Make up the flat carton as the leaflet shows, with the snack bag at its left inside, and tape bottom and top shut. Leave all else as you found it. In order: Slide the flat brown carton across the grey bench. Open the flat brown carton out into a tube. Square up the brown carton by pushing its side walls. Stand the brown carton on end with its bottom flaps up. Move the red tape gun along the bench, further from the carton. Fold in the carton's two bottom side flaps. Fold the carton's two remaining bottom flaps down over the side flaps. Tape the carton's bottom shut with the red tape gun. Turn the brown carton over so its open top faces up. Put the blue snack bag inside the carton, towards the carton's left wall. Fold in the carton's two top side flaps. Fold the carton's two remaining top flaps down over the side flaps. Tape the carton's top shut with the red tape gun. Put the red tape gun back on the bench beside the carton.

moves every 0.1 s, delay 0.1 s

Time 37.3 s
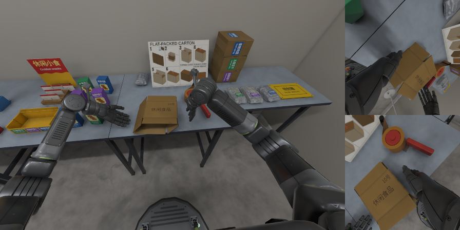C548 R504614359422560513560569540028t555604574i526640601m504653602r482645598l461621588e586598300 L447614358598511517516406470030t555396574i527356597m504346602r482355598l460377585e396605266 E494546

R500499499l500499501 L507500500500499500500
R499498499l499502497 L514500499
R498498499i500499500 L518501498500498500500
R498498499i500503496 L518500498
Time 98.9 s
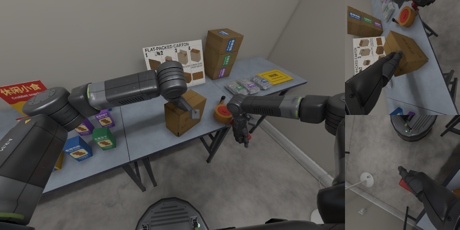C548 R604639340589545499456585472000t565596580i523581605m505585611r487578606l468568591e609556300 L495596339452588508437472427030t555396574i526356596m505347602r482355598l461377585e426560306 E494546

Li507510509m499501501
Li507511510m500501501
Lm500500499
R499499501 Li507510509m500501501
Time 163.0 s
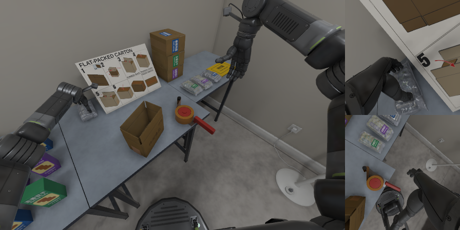C549 R551569369446575461561567544096t515464606i521630607m504630608r488630604l469625584e596534307 L371634385496600505564507424079t515500624i521405625m504406625r488405621l472404606e394582284 E494546

Lr499499500
Lm500499501
Li500501500m500501500r500502500l500502501
Lt500497500i500503500m500502500r500506500l500506502
Lt500492501i500505501m500503500
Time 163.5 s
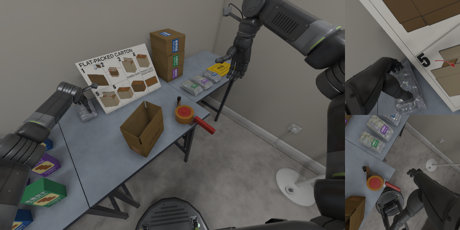C549 R551569369446575461561567544096t515464606i521630607m504630608r488630604l469625584e596534307 L371634385495600505564507424078t515499625i521406625m504407625r487407621l473406608e394582284 E494546

Lt500491500i500506500m500503500r500505500
Lt500492500m500503500l500501501
Li500505500r500503500
Lt500493499i500506500m500504500r500505500l500503501
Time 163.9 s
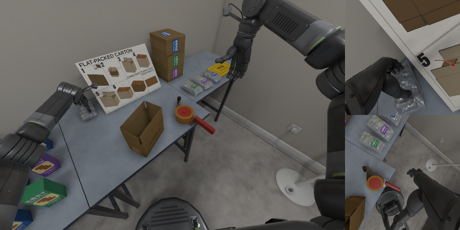C549 R551569369446575461561567544096t515464606i521630607m504630608r488630604l469625584e596534307 L371634385496600505564507424068t515493625i521411625m504410625r487411621l473410609e394582284 E494546

Lm500504500l500504500
Lt500493499i500506500m500505500r500505500l500504500
Lt500491499i500507500m500506500r500506500l500505500
Lt500491500i500508500m500506500r500507500l500505500
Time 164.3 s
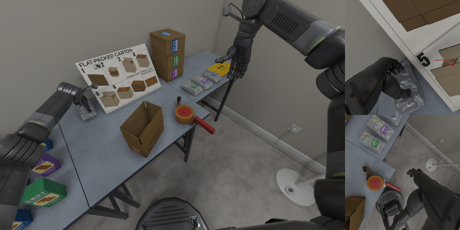C549 R551569369446575461561567544096t515464606i521630607m504630608r488630604l469625584e596534307 L371634384496600505564507424060t515489624i521415625m504414625r487415621l473415609e394582284 E494546

Lt500490500i500508500m500506500r500507500l500505500
Lt500490499i500508499m500506499r500507500l500504500
Lt500490499m500506500r500506500l500504500
Lt500490499i500507500m500506500r500506500l500504500
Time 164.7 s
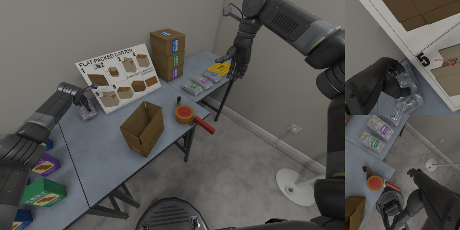C549 R551569369446575461561567544096t515464606i521630607m504630608r488630604l469625584e596534307 L371634384496600505564507424049t515484624i521421625m504420625r487421622l473421609e394582284 E494546

Lt500490499i500507500m500506500r500506500l500504500
Lt500490499i500507500r500506500l499504500
Lt500489498i500507499m500506499r500506500l499504500
Li500507499m500506499r500506500l500504500
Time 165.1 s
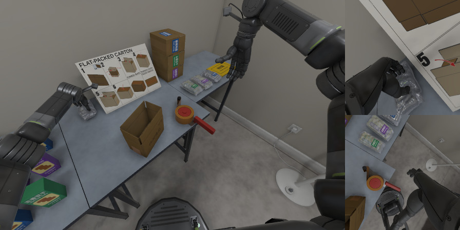C549 R551569369446575461561567544096t515464606i521630607m504630608r488630604l469625584e596534307 L371634384496600505564507424041t515481624i521426625m504425625r487426622l472426609e394582284 E494546

Lt500490498r500506500l500503500
Lt500490498i500506499m500505499r500506499l500503500
hold
Lm500504500l500502500
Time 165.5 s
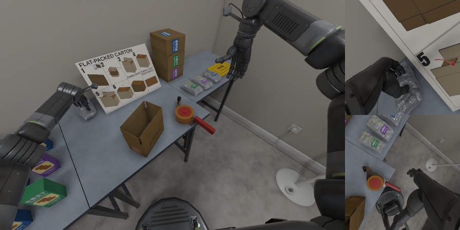C549 R551569369446575461561567544096t515464606i521630607m504630608r488630604l469625584e596534307 L371634384495600505564507424034t515478623i521429625m504428625r487430622l472430609e394582284 E494546

Lt500491499i500505500r501504500
Lm500504500r501504500l500502500
Lt500491498i500505499r500505500
Lt500490498i500506499m500505499r500506499l500503500
hold
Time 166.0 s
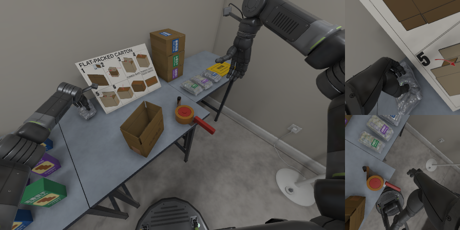C549 R551569369446575461561567544096t515464606i521630607m504630608r488630604l469625584e596534307 L371634384495600505564507424029t516475624i521432625m504431625r487432622l472433609e394582284 E494546

hold
Lt500491498i499505499m500504499r500504499l500501500
Lt500490498r500504499l500501500
hold
Ll500501500
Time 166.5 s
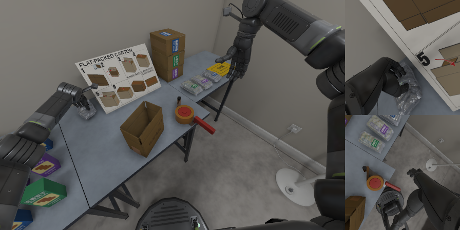C549 R551569369446575461561567544096t515464606i521630607m504630608r488630604l469625584e596534307 L371634384495600505564507424026t516474623i521434625m504433625r487434622l473435609e394582284 E494546

Li500505499m500504499r501504500l500501500
Ll500501500
Lt500491498l500501500
Lr500504499
Li500504499l500501500
Lt500491498
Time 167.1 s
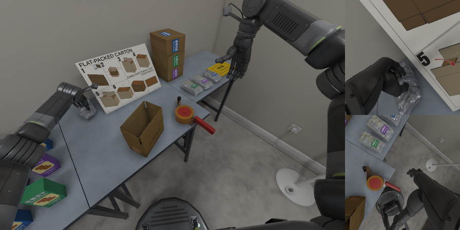C549 R551569369446575461561567544096t515464606i521630607m504630608r488630604l469625584e596534307 L371634384495600505564507424023t516473624i521435625m504434625r487435623l473436609e394582284 E494546

hold
Li500504499m501503500r500504499
Lt500491498
Ll500501500
Lt500490498i500505499m500503499
Lr500504499
Lm500504499l500501500
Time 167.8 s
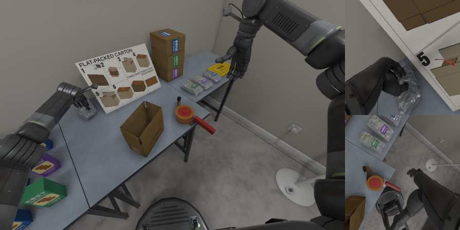C549 R551569369446575461561567544096t515464606i521630607m504630608r488630604l469625584e596534307 L371634384495600505564507424021t516471624i521436625m504435625r487436622l473438609e394582284 E494546

Li500505499r501505499
Lt500491498l500501500
Lt500490498
Li500505499m500504499r500504499l500501500
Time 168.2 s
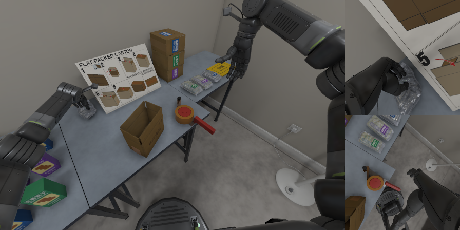C549 R551569369446575461561567544096t515464606i521630607m504630608r488630604l469625584e596534307 L371634384495600505564507424018t516470624i521438625m504437625r488438622l473439609e394582284 E494546

hold
Lt500490497r500505499l500502500
Li500505499m500504499
hold
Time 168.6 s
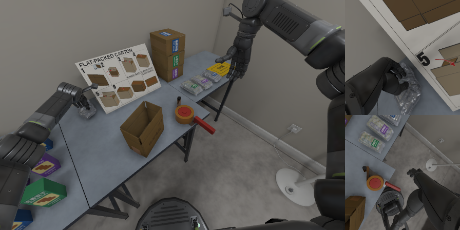C549 R551569369446575461561567544096t515464606i521630607m504630608r488630604l469625584e596534307 L371634384495600505564507423016t516469624i521439625m504438625r487439623l473441609e394582284 E494546

hold
Lt500490498r500504499
hold
Ll499501500
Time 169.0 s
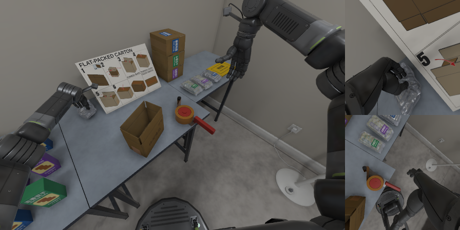C549 R551569369446575461561567544096t515464606i521630607m504630608r488630604l469625584e596534307 L371634384495600505564507423014t516468624i521439625m504439625r487440623l473441609e394582284 E494546

Lt500490497i499505498m500504499r500504499
Lt500490497l500501500
Ll500501500
Li500505499
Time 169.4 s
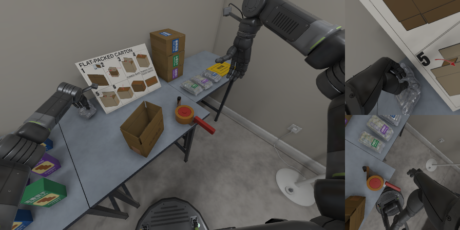C549 R551569369446575461561567544096t515464606i521630607m504630608r488630604l469625584e596534307 L371634384495600505564507423013t516468624i520440625m504440625r487441623l472443609e394582284 E494546

Lr501504499
hold
Lt500490497
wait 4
Li500505499
hold
Ll500501500
Lt500490497r500504499
hold
hold
